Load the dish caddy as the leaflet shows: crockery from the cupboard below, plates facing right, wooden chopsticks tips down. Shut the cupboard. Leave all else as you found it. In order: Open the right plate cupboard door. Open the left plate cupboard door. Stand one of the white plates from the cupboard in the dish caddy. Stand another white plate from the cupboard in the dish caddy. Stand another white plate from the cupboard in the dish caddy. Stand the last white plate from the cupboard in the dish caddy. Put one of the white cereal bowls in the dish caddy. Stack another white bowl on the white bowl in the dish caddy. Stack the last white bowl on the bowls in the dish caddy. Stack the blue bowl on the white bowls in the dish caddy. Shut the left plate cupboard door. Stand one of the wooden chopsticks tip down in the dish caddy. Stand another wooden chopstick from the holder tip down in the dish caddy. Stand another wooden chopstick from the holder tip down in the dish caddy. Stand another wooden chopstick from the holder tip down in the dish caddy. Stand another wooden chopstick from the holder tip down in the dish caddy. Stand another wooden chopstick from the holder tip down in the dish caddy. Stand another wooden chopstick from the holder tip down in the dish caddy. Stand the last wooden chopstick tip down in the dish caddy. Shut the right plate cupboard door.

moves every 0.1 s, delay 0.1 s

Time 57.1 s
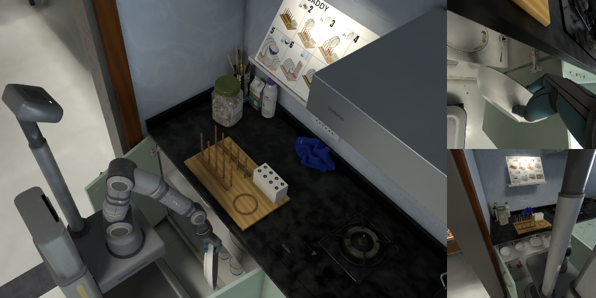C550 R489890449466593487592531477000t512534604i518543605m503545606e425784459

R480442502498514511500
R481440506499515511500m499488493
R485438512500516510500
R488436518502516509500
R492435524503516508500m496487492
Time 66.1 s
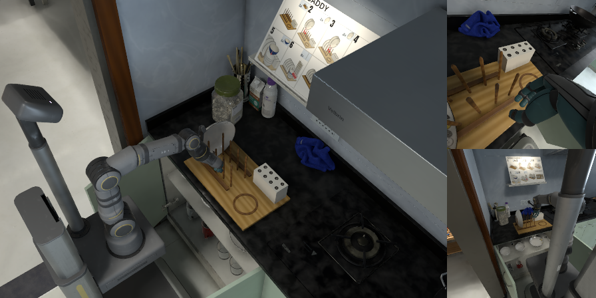C550 R495842514493590543584529455016t513525604i518554605m503553605e411783458

R501541447488490504500
R500542447489490503500
R499543447490490503500
R499543448491490503500
R499545449491489504500
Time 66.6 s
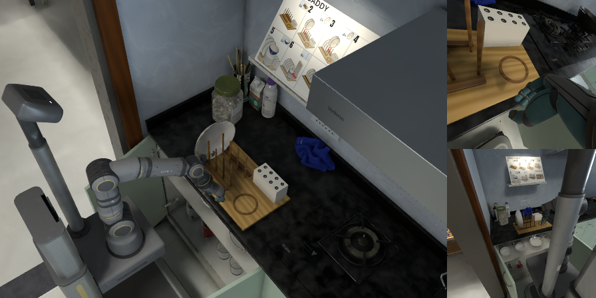C550 R495860491483595526589526463017t513524604i518554605m503554605e411783457

R499546450492489503500
R499548452492489503500
R500549454493489501500
R502553459492487500500
R503556465492485498500
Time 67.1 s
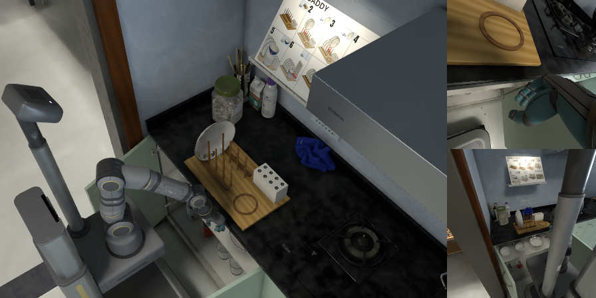C550 R494882467475596510593526476017t513524604i518554605m503554605e418783458

R506559475492482496500
R508560485494480494500
R511559496496479492500
R514555504499479491500e555528504
R516549512503479489500e551531503
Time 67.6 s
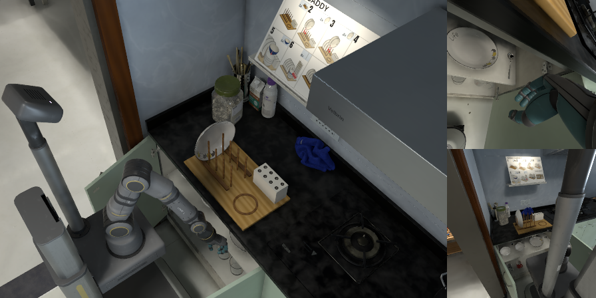C550 R496904457479598495598521495018t513524604i518555605m503554605e438789461

R517544518506480488500e547533500
R517538523509481487500
R517534526510482487500
R517531528511483486500
R515529530512484486500
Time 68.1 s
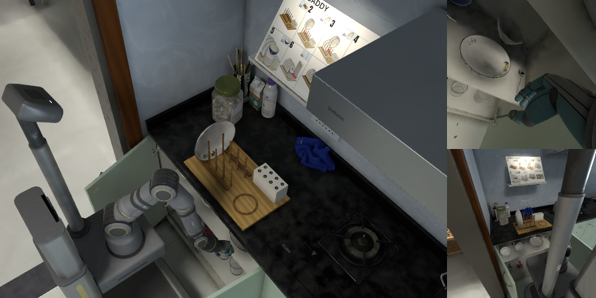C550 R503923462496600496597505524018t513524604i518555605m503554605e458802461

R514529531512484485500
R512529532511485484500
R510529534510485483500
R508529536509487482500
R506528538509488481500
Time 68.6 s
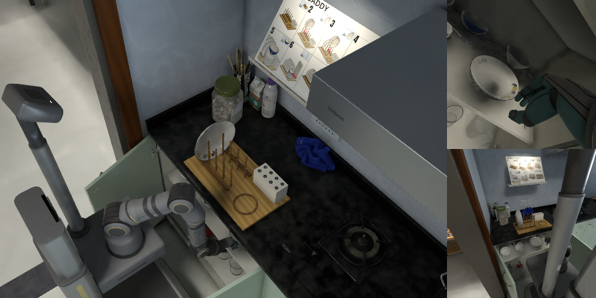C550 R510937476518597514586478547018t513524604i518555605m503554605e470820460

R504527537508491481500
R502519527506494485500
hold
R500502505
hold
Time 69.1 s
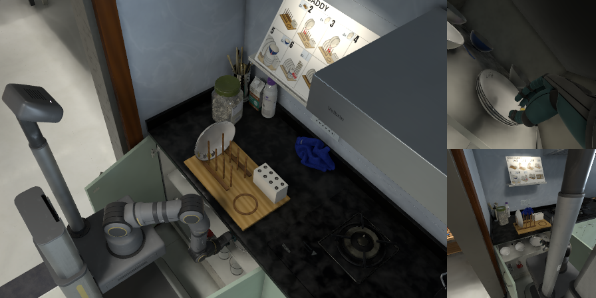C550 R512947489537589527571455553018t513524604i518555605m503554605e476839462

hold
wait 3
R501500501
hold
hold
R500500501
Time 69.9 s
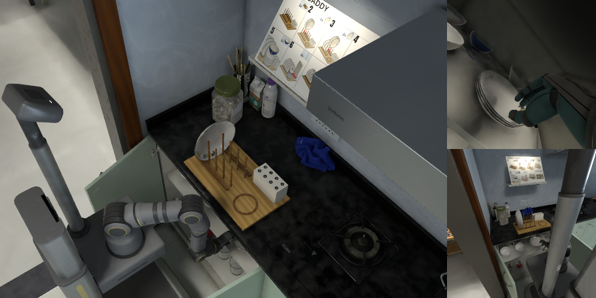C550 R512947490537589527571454553018t513524604i518555605m503554605e476839462

hold
hold
R505518504500500501500
R509534507
R511540508
R510532507
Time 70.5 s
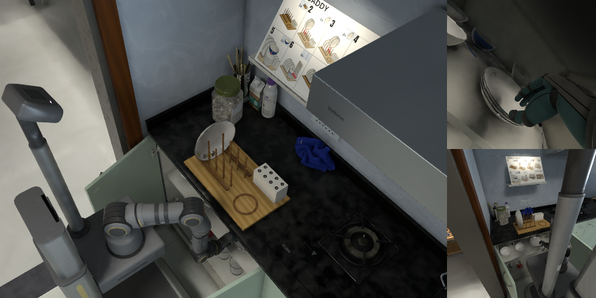C550 R514953491536589527571455553018t513524604i518555605m503554605e476844462

R507519505
hold
R501502501
Rt500502500i500498500m500497500
Rt500504500i500496500m500495500
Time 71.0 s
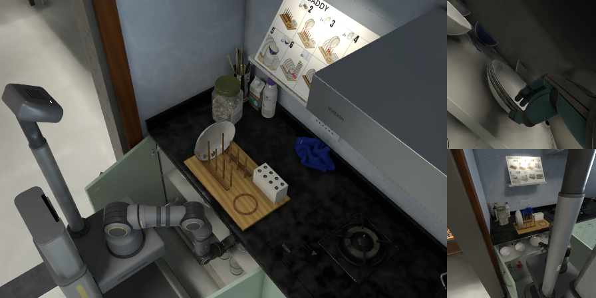C550 R516960493536589527571455553017t513524604i518554605m503554605e476852463

Ri500496500
Rt500503500i500495500m500495500
Rt500503500i500495500m500495500
Rt500503500i500495500m500495500
Rt500503501i500495500m501500500
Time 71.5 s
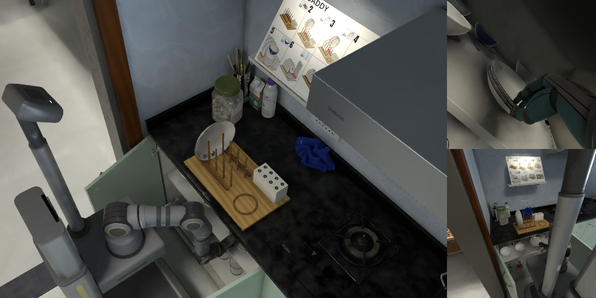C550 R516960493536589527571455553006t513529604i518548605m503548606e476852463

Rt500503500i500499500
Rt500504500m500501499
Rt500505500i500500499
Rt500505500
Rt500503498i500495498m500498499
Rt501508496i499490497m500495498
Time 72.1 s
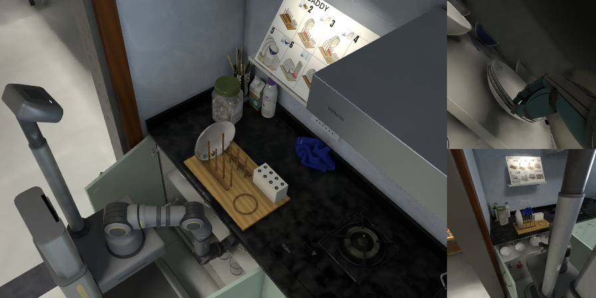C550 R516960493536589527571455553002t513534605i518548606m503549605e476852463

Rt501514493i499487495m501493497
Rt502515494
hold
Ri499489496m500496498
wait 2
R500497499
R499493499
R499487498
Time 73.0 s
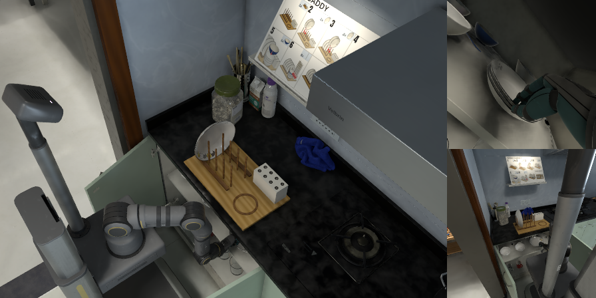C550 R516960493536589527571455553000t513534604i518546606m504547605e476852463

R498482498
R495477496
R492473494
R489471491
R486471489
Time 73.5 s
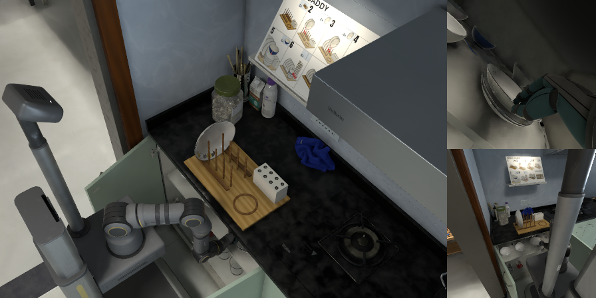C550 R515952491536589527572455553000t513534604i518545605m504547605e476845463

R483474488
R481478487
R480488485
R480498484
R479510484
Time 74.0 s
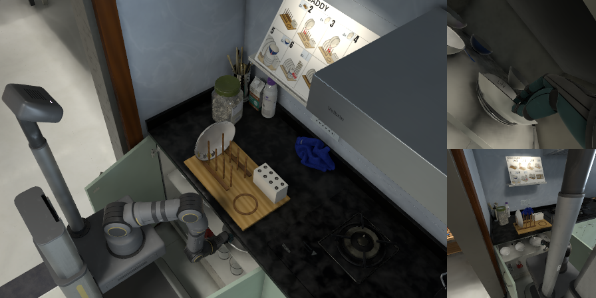C550 R508943486536589527572455553000t513535604i518546606m504548605e475834461

R479518485
R481523486
R485524489t501510496i499491496m500496498
R490518493t500504499i500497499m500499500
Rt500500499i500501500m500501500
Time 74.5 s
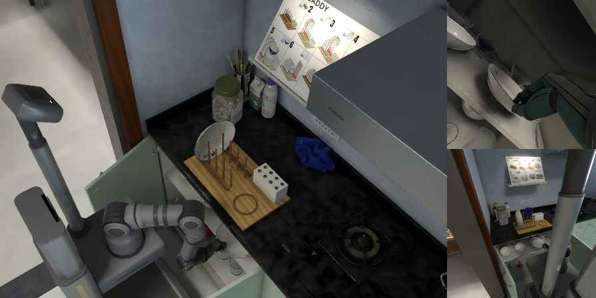C550 R500949480537589527571454553000t513534604i518546606m504547605e476842457

Rt500500499i500502500m500502500
Rt500499499i500502500m500503500
Rt500499500i500502500m500503500
Rt500495500i500507499m500506500
Rt500491500i500508499m500506500
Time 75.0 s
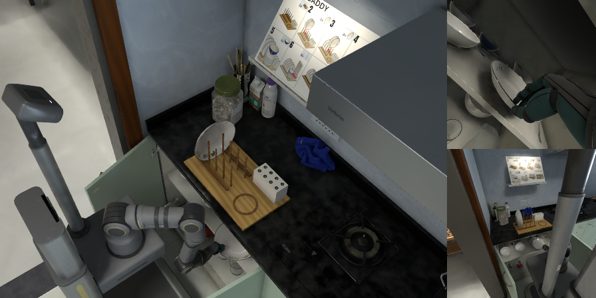C550 R499952479536589527571455553005t513532604i518549606m504550605e477845457

R500500500t500493501i500506500m500504501
Rm500501500
Rt500498500
Rt500499500i500499500
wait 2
R503503501504497495500
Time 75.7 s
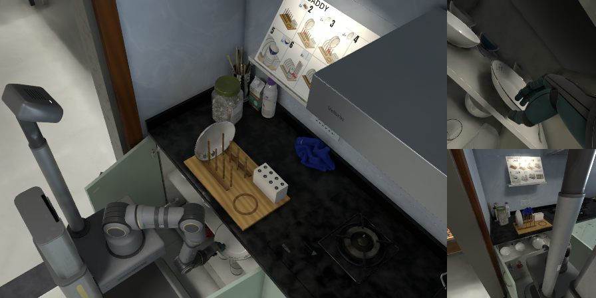C550 R499952479536589527571455553019t513523604i518556605m504555605e477845457

R506507501508493491500
R508511502512490487500
R508512502512490486500
R509513505510492488500
R509514506507495492500
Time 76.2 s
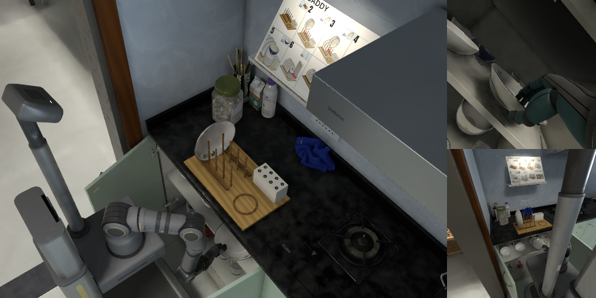C550 R501954480544581540560441554019t513523604i518555605m504555605e476855454

R508511506
hold
hold
R500500500t500503500i500497500m500498500
Rt500505500i500495500m500496500
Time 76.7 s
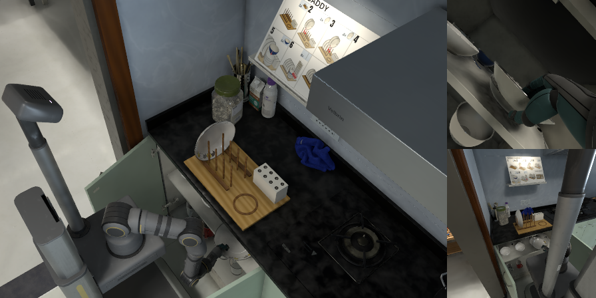C550 R504958482547575547553433552019t513523604i518555605m504555605e475863453

Rt500505500i500494500
Rt500505500i500494500m500496500
Rt500504500i500494500m500496500
Rt500504500i500499499m500496500
Rt500505500m500496500
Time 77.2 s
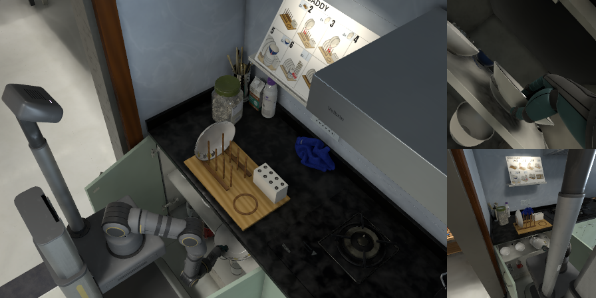C550 R504958482547575547553433552006t513530605i518548606m504549605e475863453

Rt500505500m500496500
Rt500505500m500501500
Rt500505498i500497499m500499499
Rt501513494i499492497m500495497
Rt502519490i499486495m500491496
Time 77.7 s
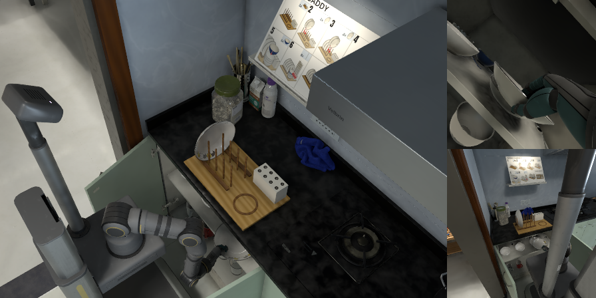C550 R504958482547575547553433552001t513534605i518549605m503548605e475863453

R500498500t502520490
R500489500t502519491
R500478500
R499467499
R498462498499499501500
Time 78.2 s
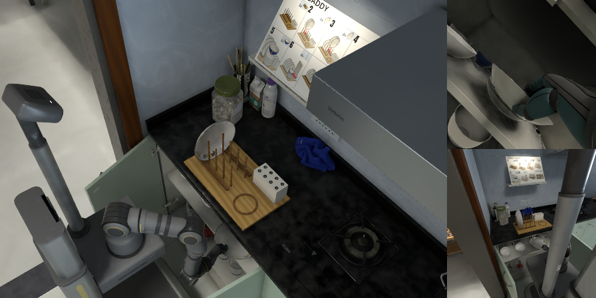C550 R504955482547575547553433552000t513535604i518547605m503546605e475860453

R496458497
R495456497499500501500
R494455496499500501500
R495455496499500501500
R496467497
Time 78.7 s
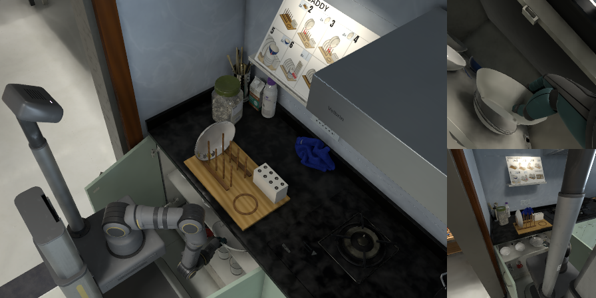C550 R502937481545577545555436554000t512535603i518546604m503547605e476843454

hold
Rm501491495
hold
hold
R507489489497505504500t504522489i498487493m501490494
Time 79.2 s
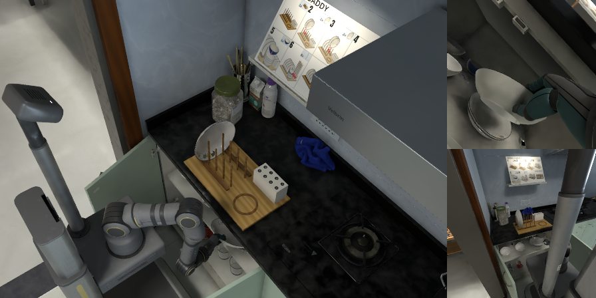C550 R501931480545577545555437554000t512535603i518546604m503547605e475834455

R513480479494510510500t504523488i498486493
R516474471492514513500m501489494
R513474470491516515500i502487494
R509477471491516515500m501491495
R506480473491517515500
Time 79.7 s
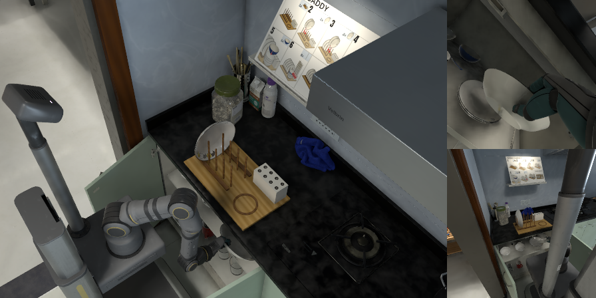C550 R506923471538588530572452550000t513535603i517546604m503545604e470820456

R502484476492516515500
R499487479492516516500
R496489482492515517500
R494491485492515517500
R492492488492514517500
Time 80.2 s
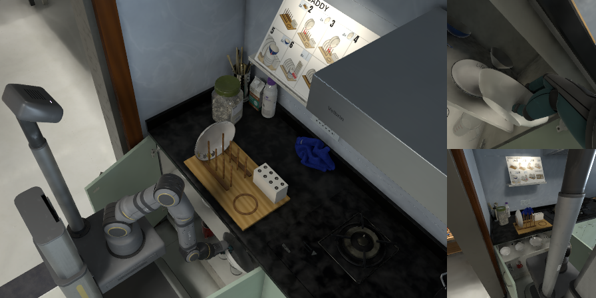C550 R505918461520597512591477535000t513535603i519546604m503546605e460805458

R491493489492514517500
R490491491491514517500
R489488491490514517500i497486493m501490494
R489483491490514516500
R488478491490515515500
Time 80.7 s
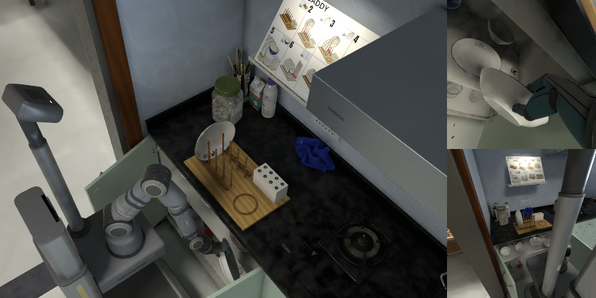C550 R500915456496600497599504517000t512536603i515546604m502546605e450796462

R487471490490515514500
R486465490490515513500
R485458489491515511500
R485453488491515510500t503522489i503485493
R484449488492516510500
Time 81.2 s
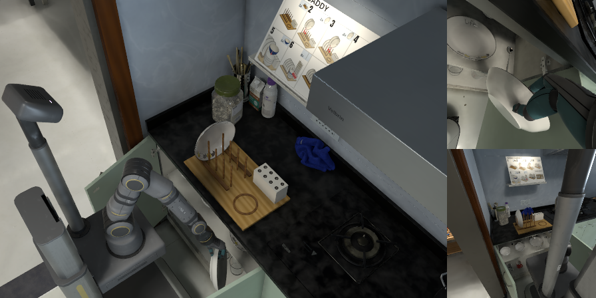C550 R495904452477597488597523495000t512536603i514546604m501546604e436788462

R483447489493516510500
R482445491495516510500
R482444494496515510500
R484443498497515510500
R486441501498516510500
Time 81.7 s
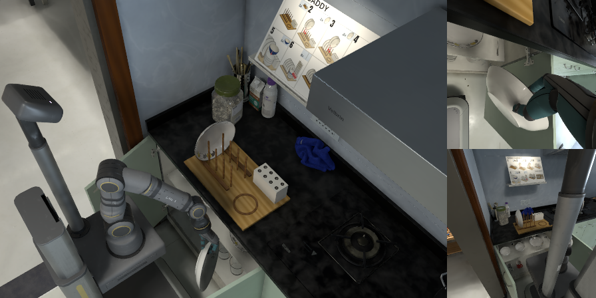C550 R485880447460591487588535469000t512536603i514546604m501546604e418783457

R489438507499516509500t502521490
R492436512501516508500
R497435520502515505500
R501435525504515502500
R505436531505513499500
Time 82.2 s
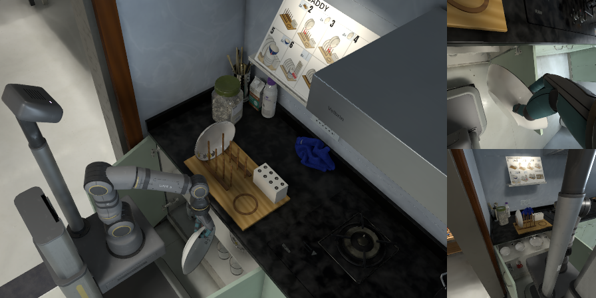C550 R481854452449586499575544451000t512536603i514546604m501546604e409783454

R507438534506512497500
R508440538507511494500
R509442540508510492500
R508444543509509490500
R508446544509509490500t501521489i503484492
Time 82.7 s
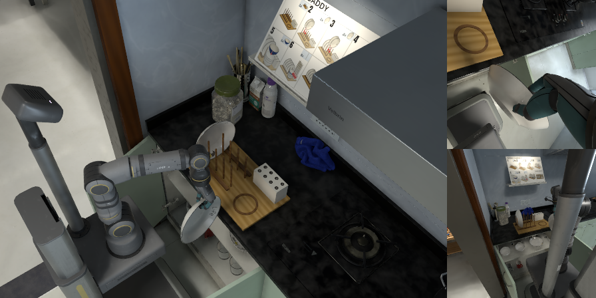C550 R484829467457589516569544443000t511536603i514546604m501546604e408783455

R506448545510508489500
R506449547510507488500
R504451548511506487500
R504452549511506487500
R503456549512505487500
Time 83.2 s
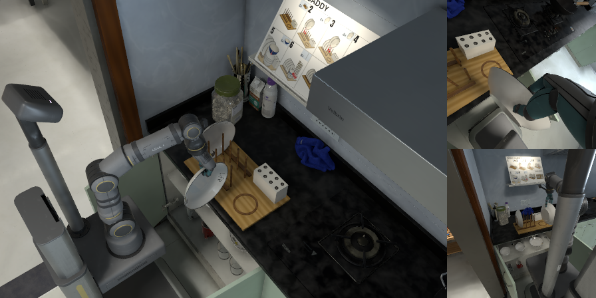C550 R486808487475591533570540441000t511536603i514546604m501546604e410783456

R504460549512505488500
R504465547511504488500
R506470546510504489500
R506476544510504490500
R507481542510504491500
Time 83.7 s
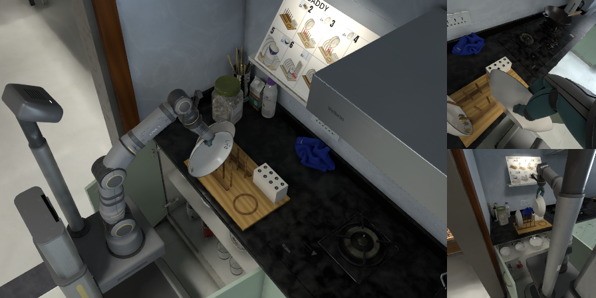C550 R488792508494588548573537442000t511536603i514546604m501545604e415783460

R508486539509503492500
R509490536508503493500t500521490i503483492
R509494533507503494500
R509498530506503495500
R509501528506503496500
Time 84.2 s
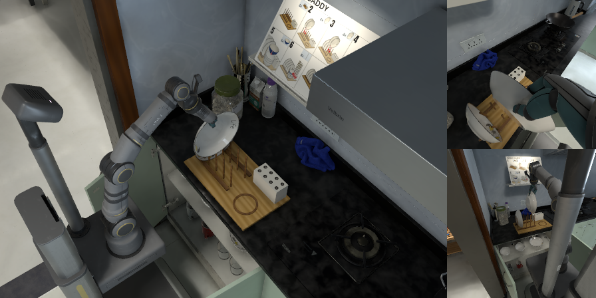C550 R492787525505582557574536443000t511536603i515547604m501545604e420784465

R508503526505502497500
R507505524504502498500
R506507522503502498500
R506507521503502498500
R505508520503502498500
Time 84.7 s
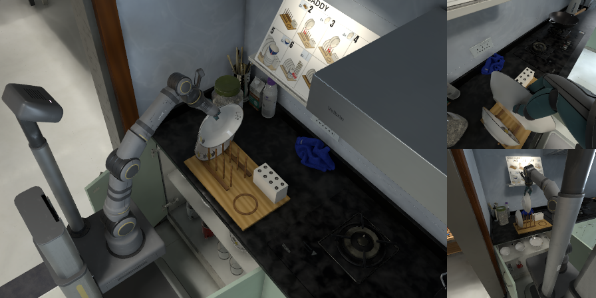C550 R495790536510578562573536442000t511536604i515547604m501545604e424785470

R505508519503502499500
R505509518503502499500
R504506513
hold
R501499501501500499500
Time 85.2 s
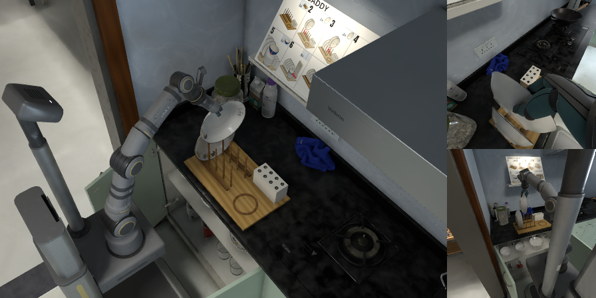C550 R497793543513576564572537442000t511536604i515547604m501545604e426787473

hold
hold
Rt499521489m502492496
R499503499500499500500
R495510500501496500500
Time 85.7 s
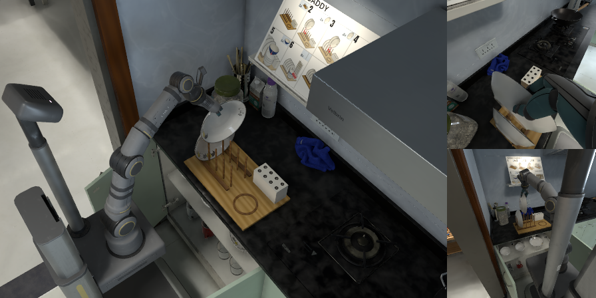C550 R497793543513575565572537442000t511536604i515547604m502545604e426786473

R494519500501495500500
R496526499
R499525498
R500516498
hold
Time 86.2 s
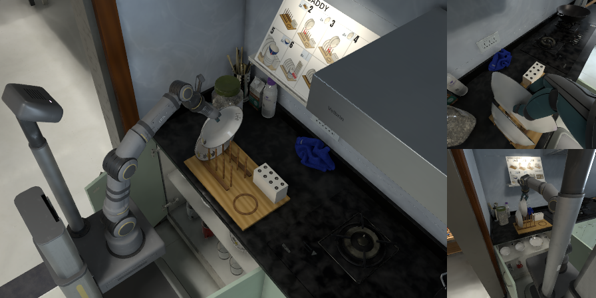C550 R495802544510575566575538446000t511536603i515547604m502545604e422785469

hold
hold
R503512498
R504526496500499500500
R505541495
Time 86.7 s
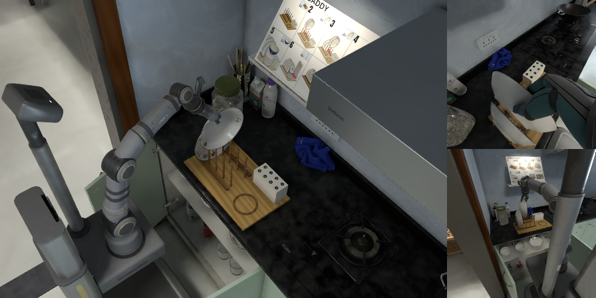C550 R496805543510575566575538446000t511536603i515547604m502545604e421784468

R503548496
R502553497
R501552498
R500544499
R500532499
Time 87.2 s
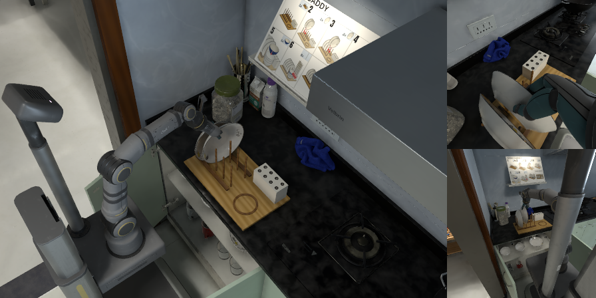C550 R497826542509575566575538446000t511536603i515547604m502545604e419784466

R500517499
R500507499i501482491m502493497
hold
hold
Ri499484492m501492496
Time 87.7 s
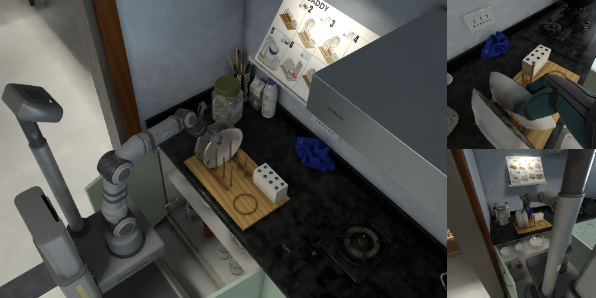C550 R496833542509575566575538446000t511536603i517547604m503546604e419784466

R501498499500500500500
R501499499t498511495i499492496m501496498
R502499497499500500500t499501500i497499500m500501500
Rt499500500i498501500m500502500
Rt499499500i499502500m500502500
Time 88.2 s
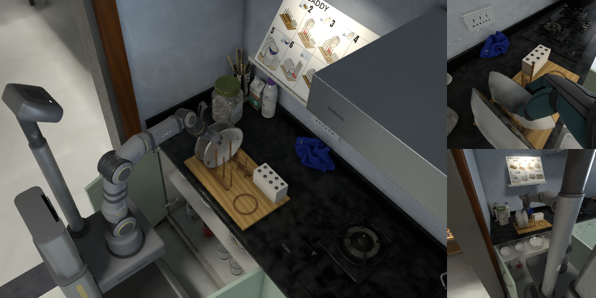C550 R497833542509575565575538446001t512534604i519548605m503546604e419784466

R502491489t500499499i499502500m500502500
R503477472t500498499i499503500m500503500
R506473455499500501500t501494499i500505500m500504500
R507483446496498502500t501493500i500504500
R509504445492496504500t501495501m500503501
